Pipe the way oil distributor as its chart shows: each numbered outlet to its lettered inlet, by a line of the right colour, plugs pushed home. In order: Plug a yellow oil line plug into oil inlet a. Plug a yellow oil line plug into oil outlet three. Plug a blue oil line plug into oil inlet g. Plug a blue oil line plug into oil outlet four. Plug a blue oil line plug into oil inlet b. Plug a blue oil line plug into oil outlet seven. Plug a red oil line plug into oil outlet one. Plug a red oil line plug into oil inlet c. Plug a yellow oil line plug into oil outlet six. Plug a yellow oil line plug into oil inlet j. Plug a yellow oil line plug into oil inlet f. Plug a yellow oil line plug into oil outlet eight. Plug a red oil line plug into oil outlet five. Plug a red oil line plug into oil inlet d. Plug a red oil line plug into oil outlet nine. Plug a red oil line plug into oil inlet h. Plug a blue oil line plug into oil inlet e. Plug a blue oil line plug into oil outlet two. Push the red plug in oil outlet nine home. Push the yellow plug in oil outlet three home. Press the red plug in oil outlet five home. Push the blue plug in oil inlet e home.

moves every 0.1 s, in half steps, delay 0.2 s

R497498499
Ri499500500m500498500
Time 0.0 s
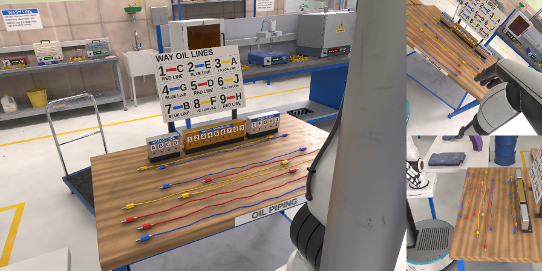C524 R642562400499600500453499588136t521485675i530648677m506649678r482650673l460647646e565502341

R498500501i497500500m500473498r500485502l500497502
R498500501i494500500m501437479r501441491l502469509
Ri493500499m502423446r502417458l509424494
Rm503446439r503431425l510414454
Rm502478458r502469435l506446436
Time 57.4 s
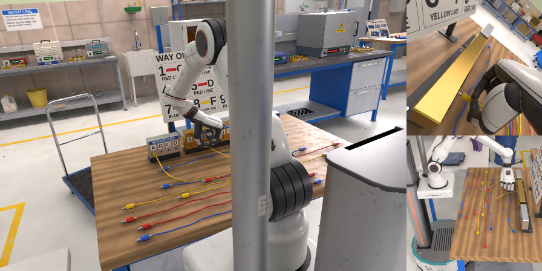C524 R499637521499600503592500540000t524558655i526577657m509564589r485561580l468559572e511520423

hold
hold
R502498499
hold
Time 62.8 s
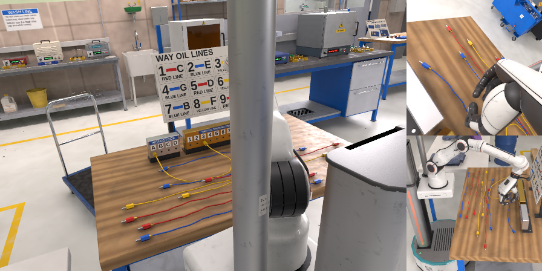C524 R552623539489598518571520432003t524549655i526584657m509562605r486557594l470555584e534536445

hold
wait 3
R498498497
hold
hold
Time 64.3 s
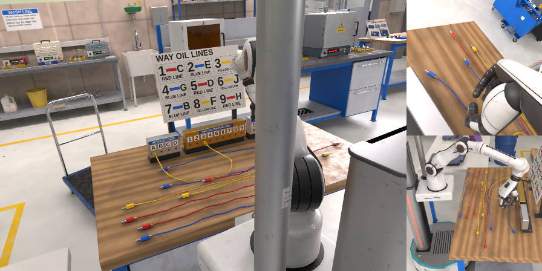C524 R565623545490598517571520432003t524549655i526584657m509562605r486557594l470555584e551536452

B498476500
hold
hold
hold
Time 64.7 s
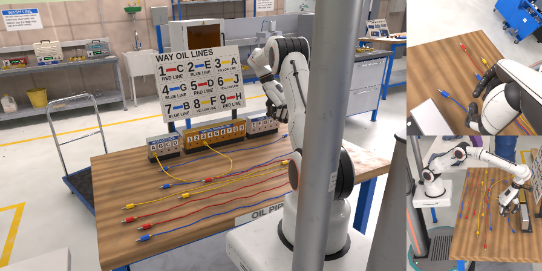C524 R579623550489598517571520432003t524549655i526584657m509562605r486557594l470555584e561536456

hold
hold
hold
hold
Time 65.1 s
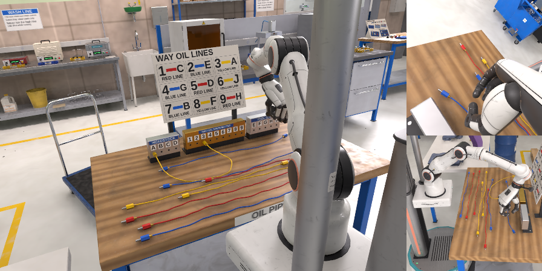C524 R579623550489598517571520432003t524549655i526584657m509562605r486557594l470555584e561536456

R504508500500498500500
R508516502501494497500
R509518499501484494500
R506512498505472492500
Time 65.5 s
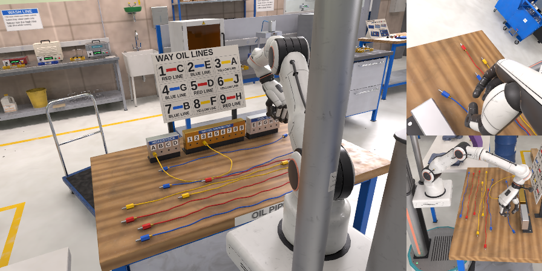C524 R579625550489598517572519433003t524549655i526584657m509562605r486557594l470555584e561537457

R506510498505466490500
R507510500505466490500
R507512500505464490500
R507512500508464490500
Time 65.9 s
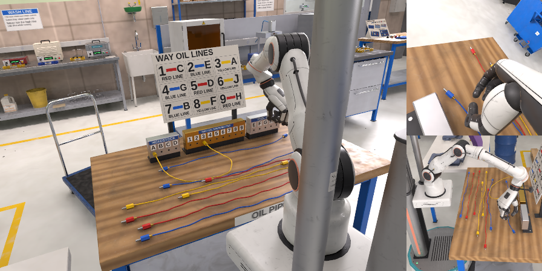C524 R581629551492598517585516450003t524549655i526584657m509562605r486557594l470555584e560531452

R506512498508464490500
R506510498508464490500
R507512500509464492500
R509512499509464492500
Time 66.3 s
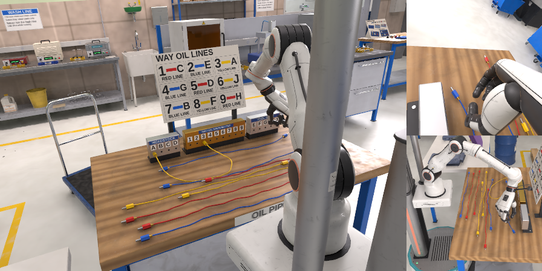C524 R583632552493598520597511477003t524549655i526584657m509562605r486557594l470555584e559525446

R509512499510464494500
R509512499512464493500
R509512499512464493500
R509510499511464495500
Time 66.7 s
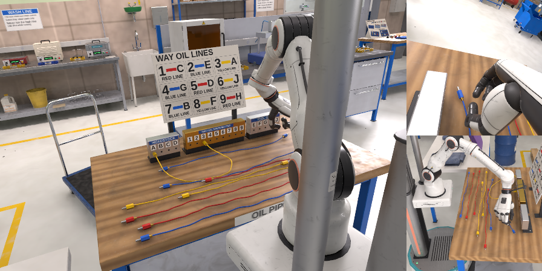C524 R585635552492597524600507505003t524549655i526584657m509562605r486557594l470555584e561520440

R509510499511466498500
R509512499511470498500
R510514501508480497500
R510516501504490500500
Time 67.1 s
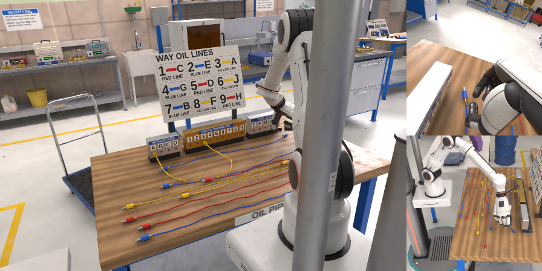C524 R587638553489595529595502532003t524549655i526584657m509562605r486557594l470555584e564517436

hold
R503502498
R499496498502500499500
R499498498
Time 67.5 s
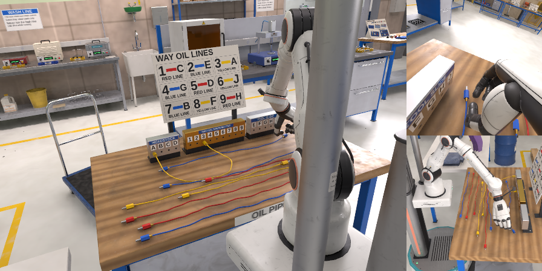C524 R588641554487594530592501538003t524549655i526584657m509562605r486557594l470555584e565517437

hold
R500498500
R496498512
R488500526
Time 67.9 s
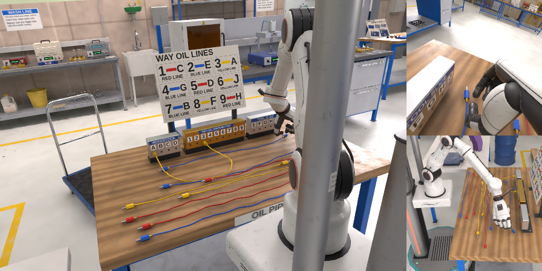C524 R588641554487594531592500538003t524549655i526584657m509562605r486557594l470555584e565518437

R481510545
R478522552
R484530534
R494528509
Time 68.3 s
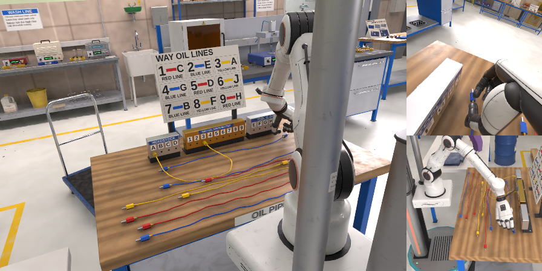C524 R585643562487594530592500538003t524549655i526584657m509562605r486557594l470555584e563523444

R501518497
hold
R502502496
R502500492
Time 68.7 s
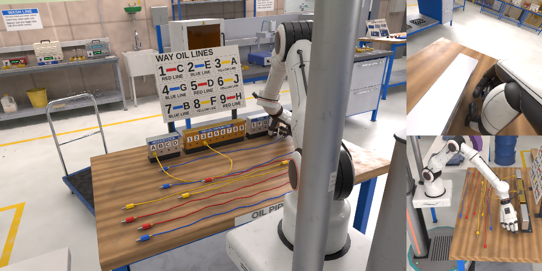C524 R584649565487594530592500538003t524549655i526584657m509562605r486557594l470555584e563526447

R505498482
R510496475
R512498471
R509498473
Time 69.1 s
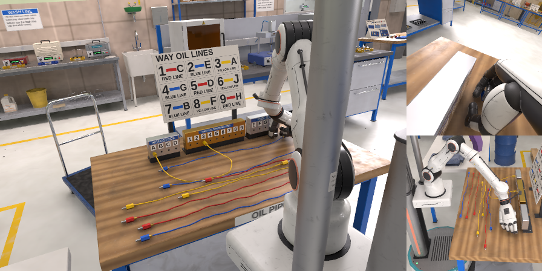C524 R585649562487594531592500538003t524549655i526584657m509562605r486557594l470555584e564524445

R505498482
R504496491
R501488494
R502480496500502500500
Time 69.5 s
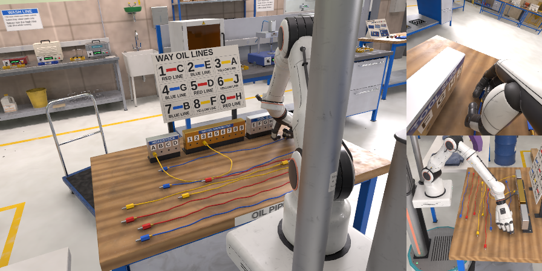C524 R586649558487594531592500539003t524549655i526584657m509562605r486557594l470555584e564522443

R501480497497510499500
R501486497496518500500
R498488497493526500500
R498490497490532499500
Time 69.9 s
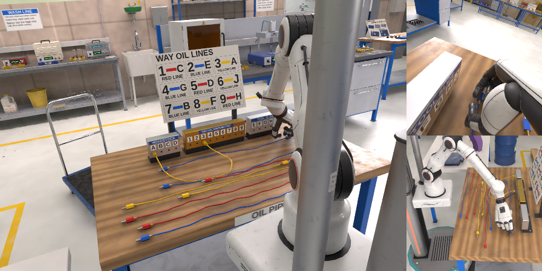C524 R587645557489595530594500533003t524549655i526584657m509562605r486557594l470555584e563521442

R498490497490536499500
R498490497491538501500
R500492496489538502500
R501494494490536504500
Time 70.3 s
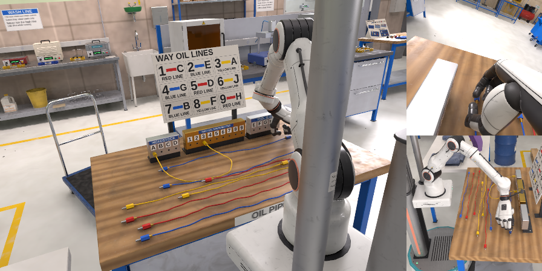C524 R587643557496596526600502509003t524549655i526584657m509562605r486557594l470555584e560526447

R500494493490536504500
R500492493490536504500
R500496493490536504500
R503498493492536505500
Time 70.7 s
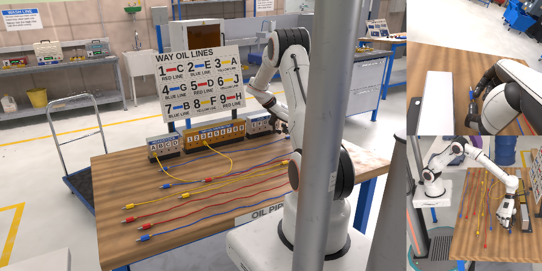C524 R587642555500598520598504480003t524549655i526584657m509562605r486557594l470555584e559532453

R503498493492536505500
R505496492492538505500
R502498492494536506500
R502498492495534508500
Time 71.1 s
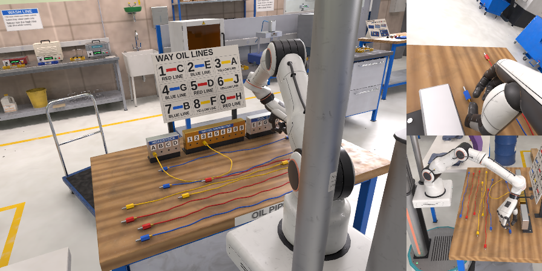C524 R587642554501599514588506453003t524549655i526584657m509562605r486557594l470555584e560541460

R502498492494530506500
R503498493496524505500
R501498494498516504500
R502498496498510504500
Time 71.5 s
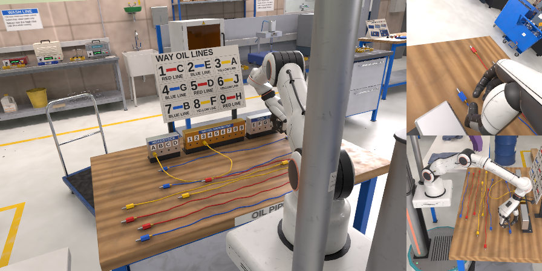C524 R587641552500599510574507433003t524549655i526584657m509562605r486557594l470555584e562549465

hold
R501498497500502500500
hold
hold
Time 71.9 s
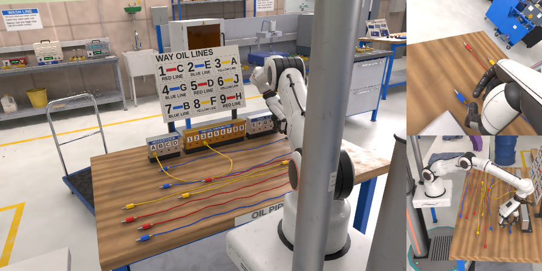C524 R588641552498600509569508428003t524549655i526584657m509562605r486557594l470555584e562551466

R502502499503504501500
R503504501504510502500
R502508503505520504500
R500514504507528507500
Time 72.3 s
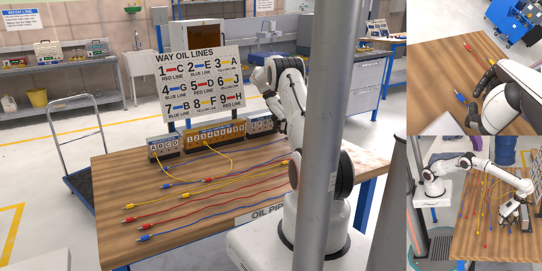C524 R588642552498599510567509426003t524549655i526584657m509562605r486557594l470555584e563552466

R502518503509532506500
R502518503510532505500
R501518502509524506500
R500518500505514504500
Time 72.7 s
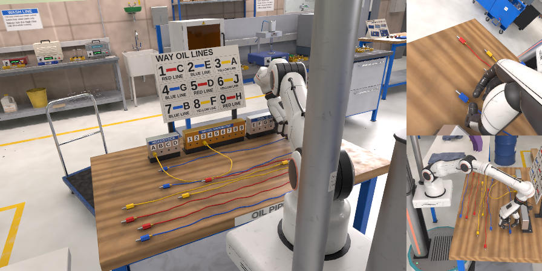C524 R588645554497599516549515414003t524549655i526584657m509562605r486557594l470555584e566557468

R499512498
R499506498
hold
hold
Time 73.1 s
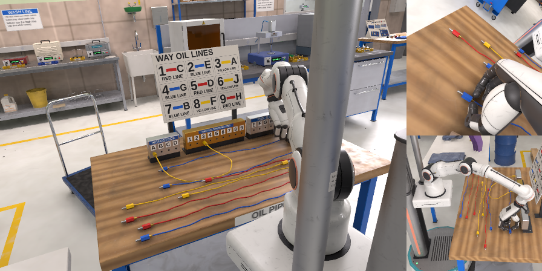C524 R588649554497598519540519410003t524549655i526584656m509562605r486557594l470555584e567558469

R499500498t500503499i499499501
Rt500505500i500497501
R499498498i500496501
Rt500504500i500496501
Rt500503500i500496501
Rt500504500i500495500
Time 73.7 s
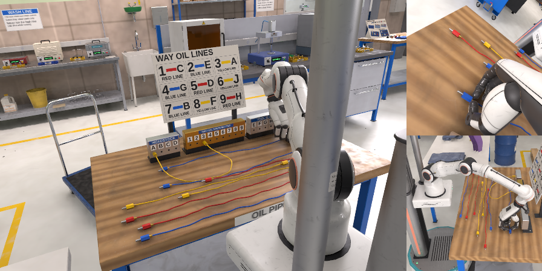C524 R588649554497598519540519410000t524554655i526580656m509562605r486557594l470555584e567558469

Rt500504500i501495500
Rt500501499i500498499
R501496497t501504497i501495497m500500498r500500498l500500498
R501490497m500500496r500500496l500501497
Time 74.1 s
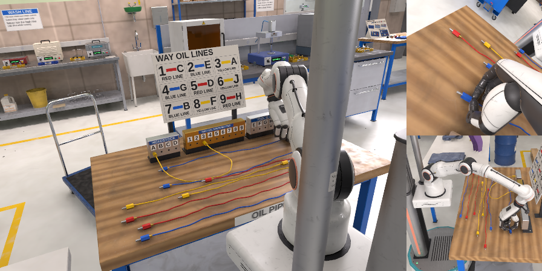C524 R588648554497598519540519410000t524556655i526577658m509562605r486557594l470555584e567558469

R501478497m500500495r500500496l500501497
R499468498t501505498i501495498m500500495r500500496l501501497
R499462498m500500496r500501496l501501497
R499462498t501506497i501494497m500500496r500501496l500501497
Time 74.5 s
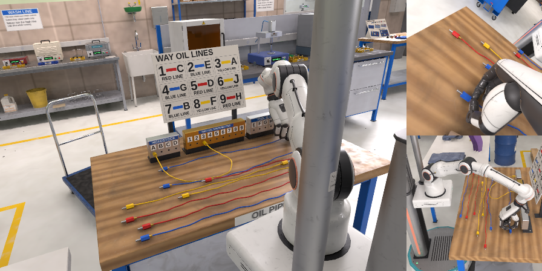C524 R588645554497598519540519411000t524556654i526576656m509562600r486557590l470556581e567557468

R501476497t501507497m500500496r500501497l500501497
R501492497i501493497m500500496r500501497l500501497
Rt501508496i501493496r500501497
R499498498t501509496m499501497r500501497l500500498
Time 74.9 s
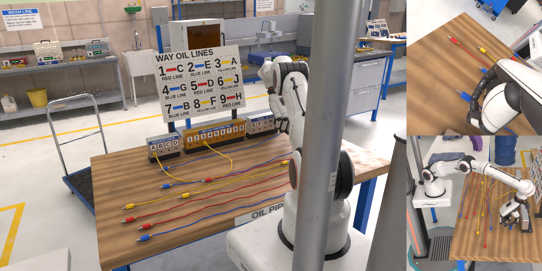C524 R588639554497598519541519411000t524556655i526576657m510562595r486558585l469558577e567555467

Ri502492495r500501497l500501498
R498496494500496500500t501510495i502491495m500501497l500501498
R499496491500492500500r499502498
R497494488500484500500
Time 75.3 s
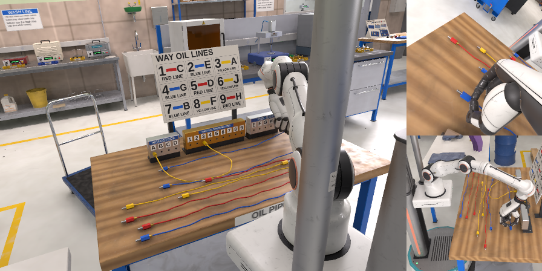C524 R588640554497598519541519411000t524557655i527575657m509563592r486559582l469559574e567555467

R495492484497476499500
R494490480496470498500
R496490479496464498500
R498490478496462498500
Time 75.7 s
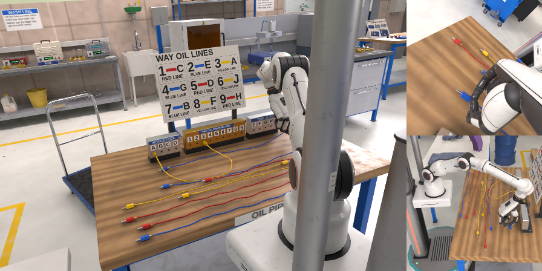C524 R587639552494598517554518417000t524557655i527575657m509564590r485561580l469559573e565547463

R495490477495464496500
R493490478495464496500
R493488478495462496500
R497488476495462496500
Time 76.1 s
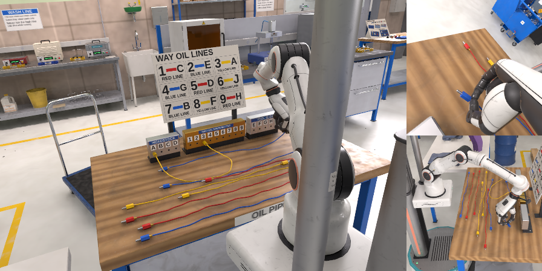C524 R586637547492599512575514436000t524557655i527575657m509564590r485561580l469559573e563537457

R495490477498464497500
R495492477498464497500
R495490477497462495500
R496490479497464495500
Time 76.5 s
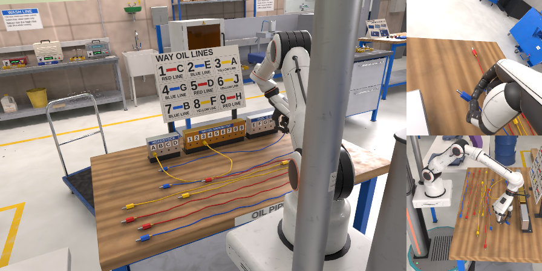C524 R585636542491599507591511460000t524557655i527575657m509564590r485561580l469559573e561529450

R496490479497464495500
R496490479500464496500
R495490477500464496500
R495490477498462494500
